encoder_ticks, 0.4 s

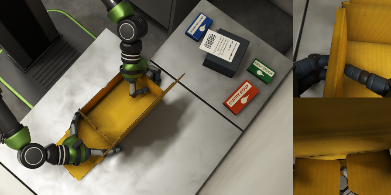R joints 14 5 63 74 -54 147, 518 -129 807, 0 83 -56, -100 0 0, 126, tips 0 -89 137, 12 86 139, -12 86 138. L joints -11 -3 80 47 -47 62, 552 86 793, 59 1 -81, -1 -100 -3, 11, tips 0 11 126, 12 -17 132, -12 -17 131. Torso joints 721. Base. Camera 764 -189 2030, -16 19 -97, 76 65 1
2210,2110,2765,2888,1437,3725,126,0,-89,137,12,86,139,-12,86,138,1922,2016,2960,2585,1517,2757,11,0,11,126,12,-17,132,-12,-17,131,721,0,0,2048

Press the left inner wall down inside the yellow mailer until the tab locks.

2210,2109,2766,2889,1439,3726,126,0,-89,136,12,87,139,-12,86,137,1921,2012,2972,2578,1513,2763,11,0,11,126,12,-16,131,-12,-16,131,721,0,0,2048
